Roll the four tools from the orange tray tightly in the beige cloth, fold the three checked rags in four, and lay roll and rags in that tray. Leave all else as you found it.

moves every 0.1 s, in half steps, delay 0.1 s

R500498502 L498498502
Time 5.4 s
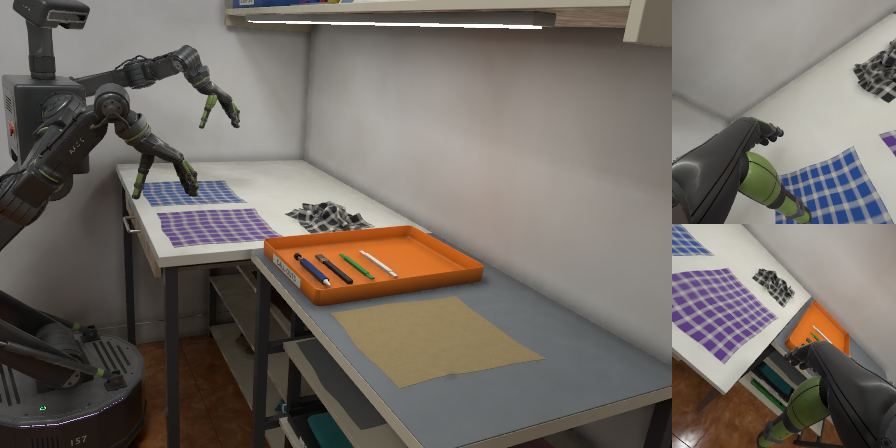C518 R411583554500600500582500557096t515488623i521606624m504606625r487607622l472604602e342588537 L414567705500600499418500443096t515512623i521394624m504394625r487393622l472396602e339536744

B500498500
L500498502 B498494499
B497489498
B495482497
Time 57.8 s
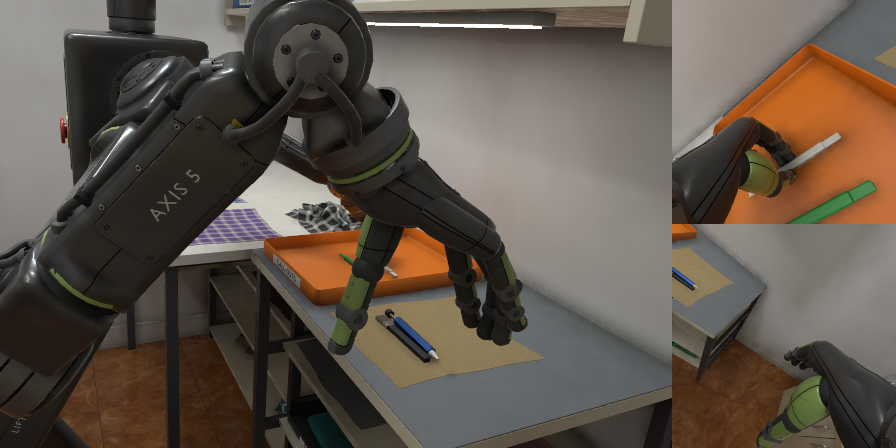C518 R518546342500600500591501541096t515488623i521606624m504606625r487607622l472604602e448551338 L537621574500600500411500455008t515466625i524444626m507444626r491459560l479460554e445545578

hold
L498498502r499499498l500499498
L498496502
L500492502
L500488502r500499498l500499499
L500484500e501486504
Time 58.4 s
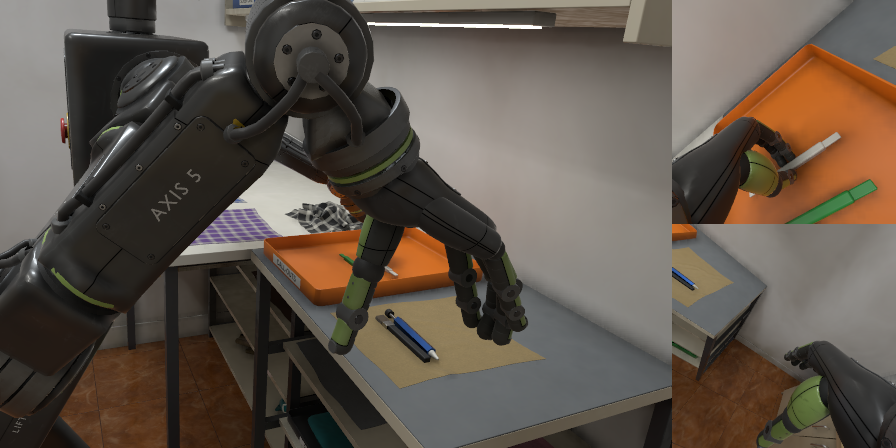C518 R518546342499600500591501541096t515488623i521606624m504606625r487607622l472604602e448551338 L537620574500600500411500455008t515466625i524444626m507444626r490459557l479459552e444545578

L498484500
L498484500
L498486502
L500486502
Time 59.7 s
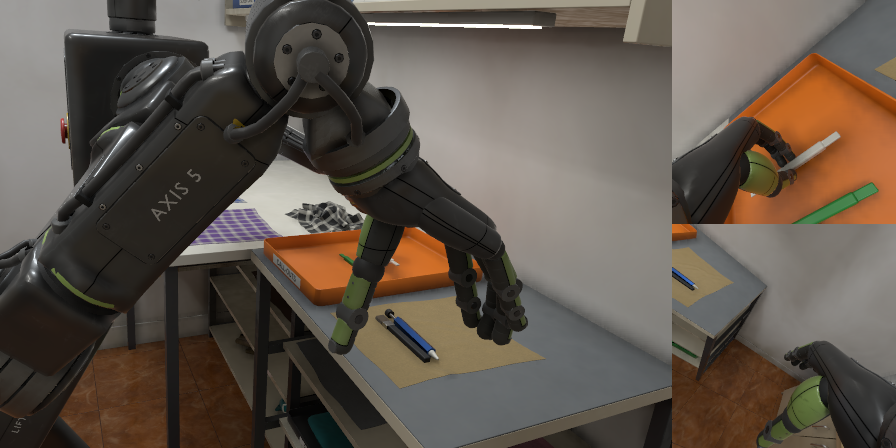C518 R518546342499600500591501541096t515488623i521606624m504606625r487607622l472604602e448551338 L537614573500600500411500455008t515466625i524444626m507444626r490458556l478458551e444541580

L498462479t502488496m499507496r500499500
L499462467
L499468457
L501478441
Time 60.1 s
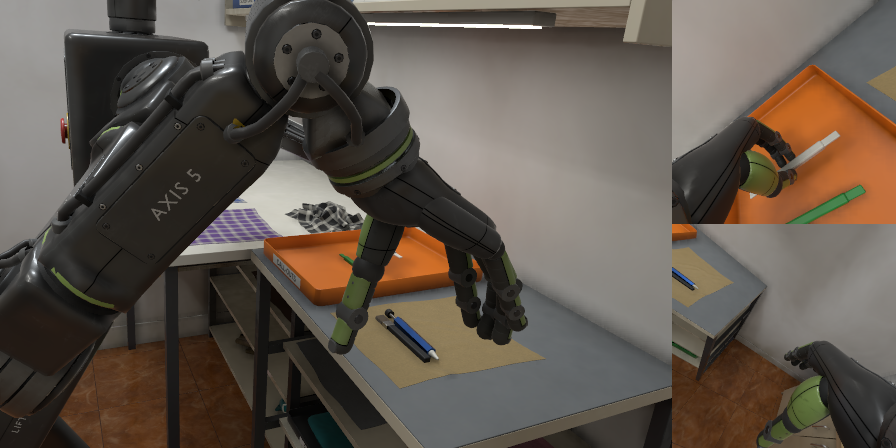C518 R518546342500600500591501541096t515488623i521606624m504606625r487607622l472604602e448551338 L537607567500600500411500455008t516467625i524443626m506445625r490457556l478458551e444539580

L501488429t501488497m500505498e523500489
L500496422e530502484
L499496420
L497498418
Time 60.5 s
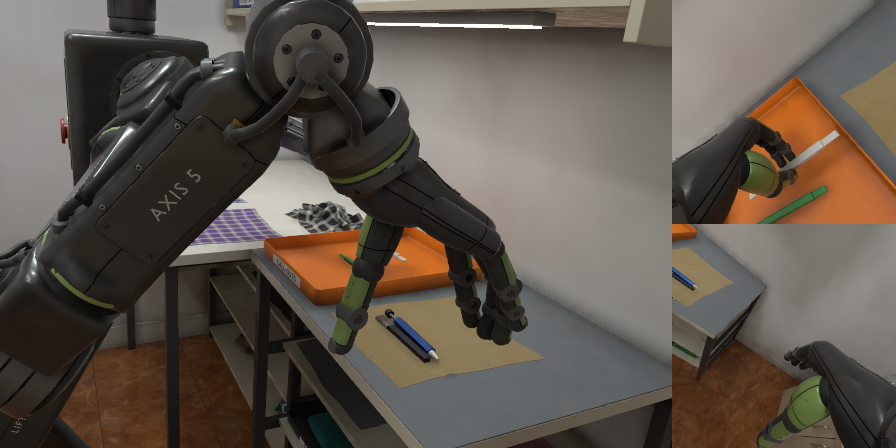C518 R518546342499600500591501541096t515488623i521606624m504606625r487607622l472604602e448551338 L537605552500600500411500455008t516467625i524443626m506444625r490457556l478458551e450539577

L499498420
L499498420
L499498418500502500500e540510468
L499500418e543508464
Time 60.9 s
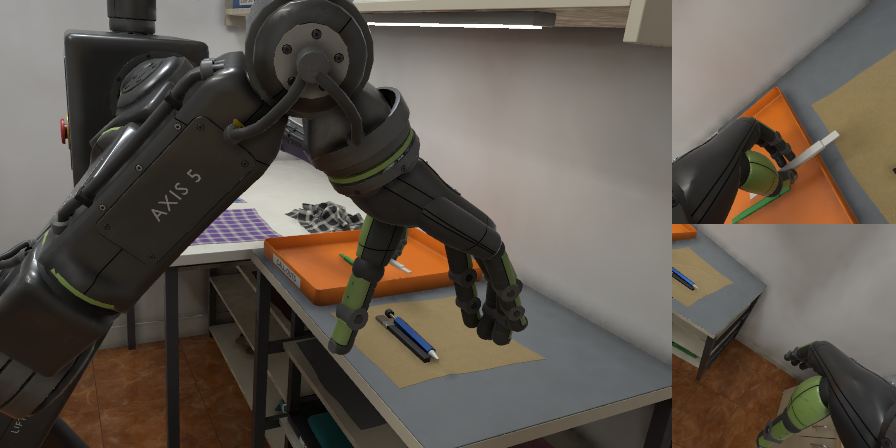C518 R518546342499600500591501541096t515488623i521606624m504606625r487607622l472604602e448551338 L538604536500600500411500455008t516466625i524443626m506444625r490457556l478458551e455542573

L499498420e541510462
L499500420e540514457
L500500422e538514455
L504504427t500488496i499504498e537514453
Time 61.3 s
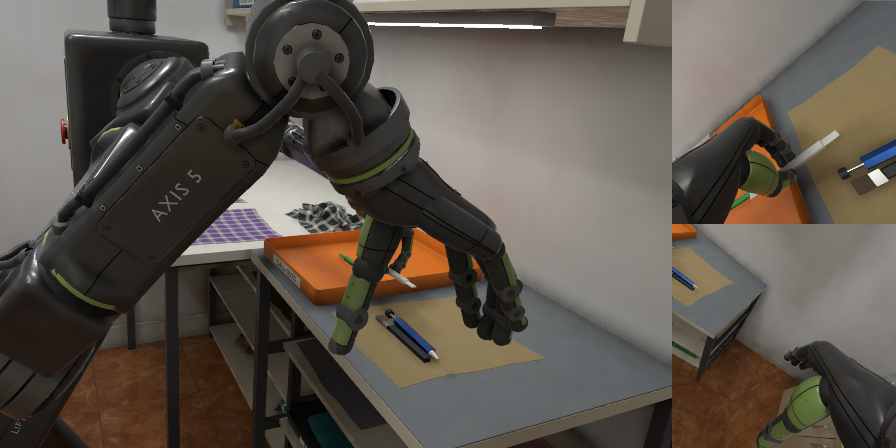C518 R518546342499600500591501541096t515488623i521606624m504606625r487607622l472604602e448551338 L538605519500600500410500456008t516466625i524443626m506444625r490457556l478458551e464544565

L504508433e535514452
L506514436e531516451
L505516440e529516451
L507516440
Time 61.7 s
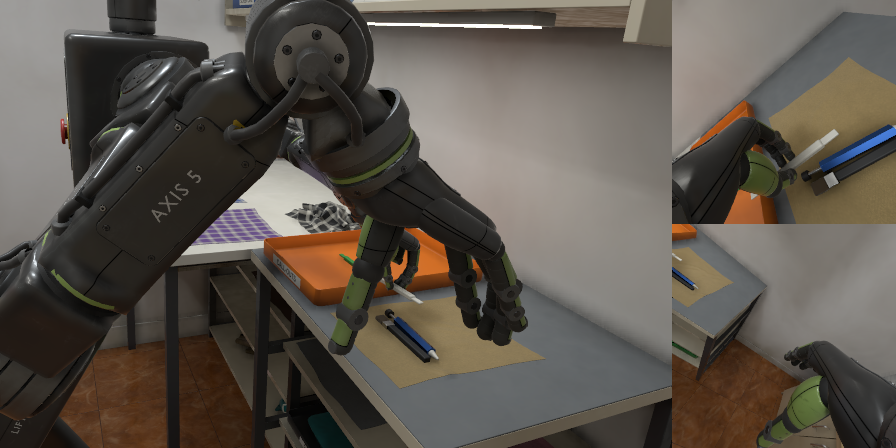C518 R518546342500600500591501541096t515488623i521606624m504606625r487607622l472604602e448551338 L539607502500600500410500456008t515466625i524443625m506444625r490457556l478458551e473548552

L506516442500502498500
L506514444
L505512450
L504510462
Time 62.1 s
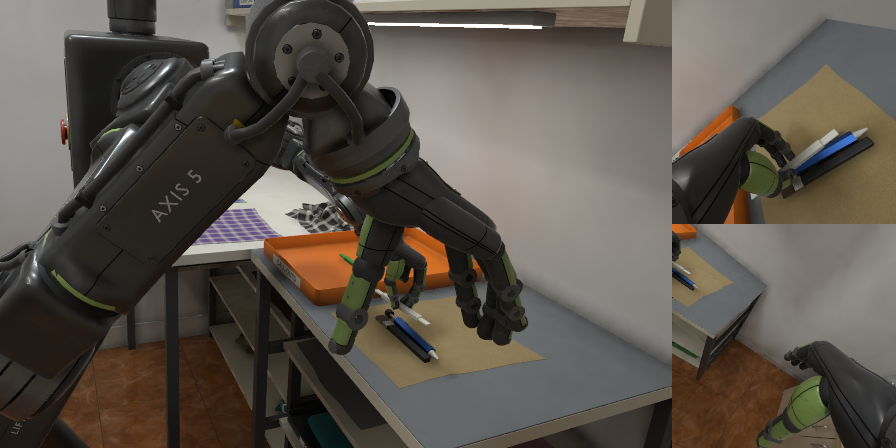C518 R518546342500600500591501541096t515488623i521606624m504606625r487607622l472604602e448551338 L541611489500600500410500457008t515466625i524443625m506444625r490457556l478458551e477552542

L503506476
L500502490
L498498498
hold
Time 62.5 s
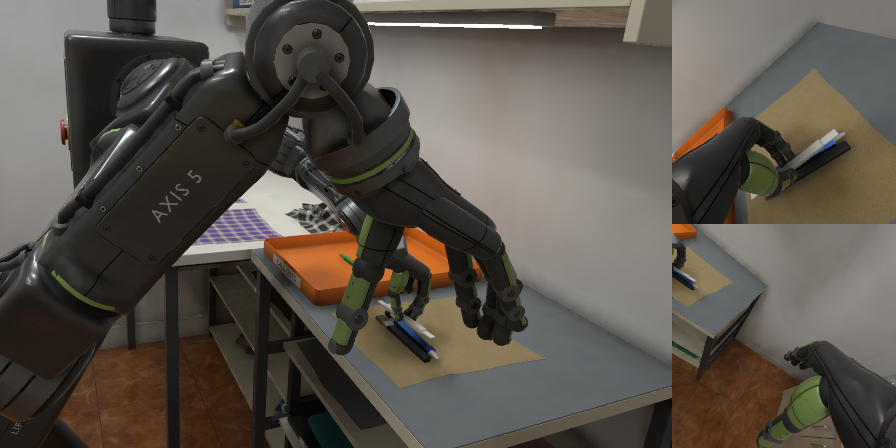C518 R518546342499600500591501541096t515488623i521606624m504606625r487607622l472604602e448551338 L542613484500600500410500456008t515466625i524443625m506444625r490457556l478458551e478553539

hold
L498500500500502500500
L498504500502504500500
L496508499505506503500
L494510499507506504500
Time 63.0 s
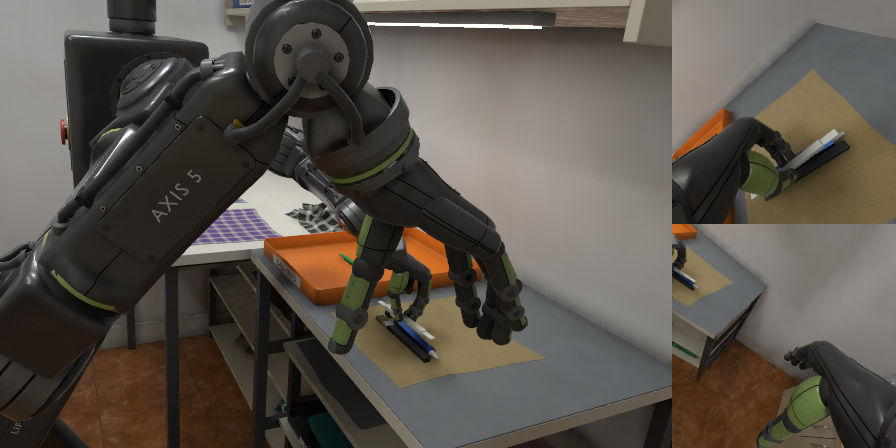C518 R518546342500600500591501541096t515488623i521606624m504606625r487607622l472604602e448551338 L542613484500600501409500458008t515466625i524443625m506444625r490457556l478458551e478553538

L496512499507506504500t499489497i499505499m499507497e507494487
L496512499506506501500
L498508502
L498508502
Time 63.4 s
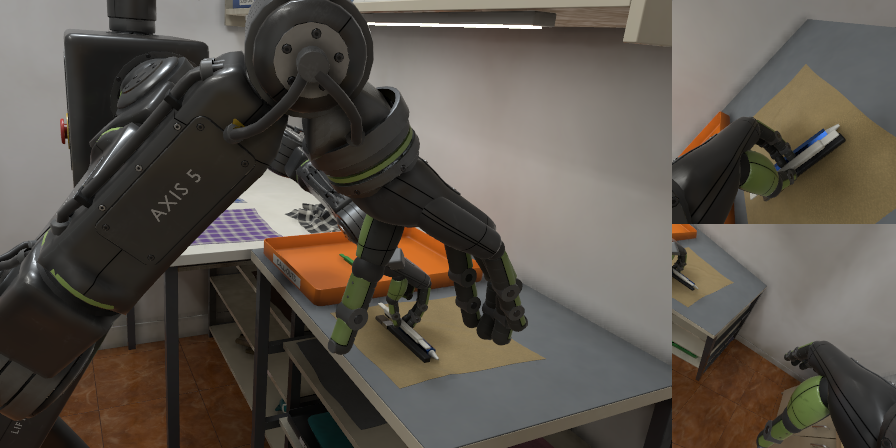C518 R518546342500600500591501541096t515488623i521606624m504606625r487607622l472604602e448551338 L541616484498600506407500462008t515466625i524443626m506444625r490457556l478458551e479553536

L498504502500500500500
L498502500
hold
hold
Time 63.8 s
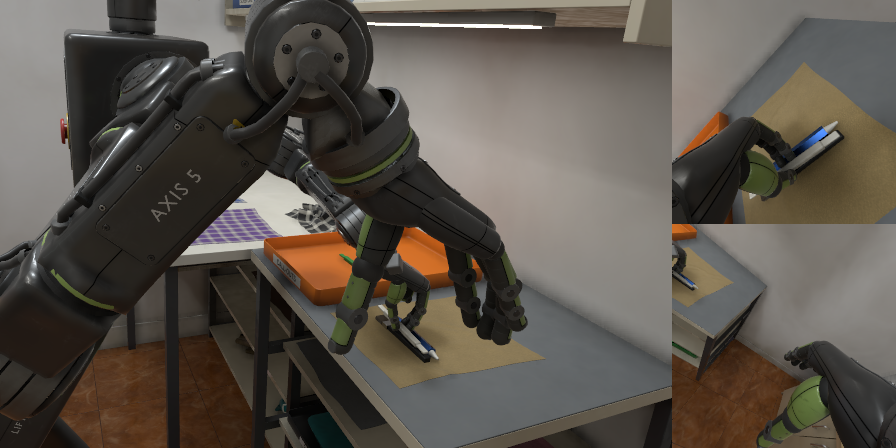C518 R518546342500600500591501541096t515488623i521606624m504606625r487607622l472604602e448551338 L541617484498600506407500462008t515467625i524443626m506444625r490457556l478458551e479553536

L498498502
hold
Lt500491498i500503499m500505498
Lt500497499i500501499m500502499
Lt500501500i500499500m500499500
Lt500503500i500497500m500497500
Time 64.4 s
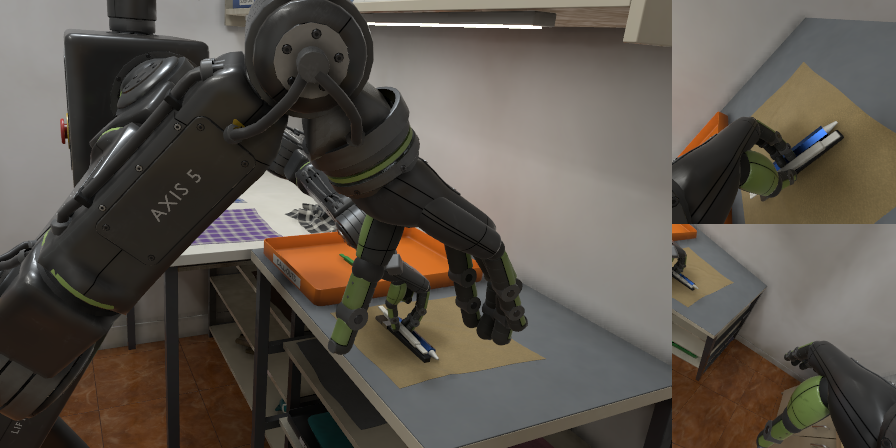C518 R518546342500600500591501541096t515488623i521606624m504606625r487607622l472604602e448551338 L541618484498600506407500462008t515467625i524443626m506444625r490457556l478458551e479553536

Lt500505500i500495500m500495500
Lt500510499i500489500m500487500r500501502l501502502
Lt500506499m500490500r500502506l501503503
Lr500501504l500502505
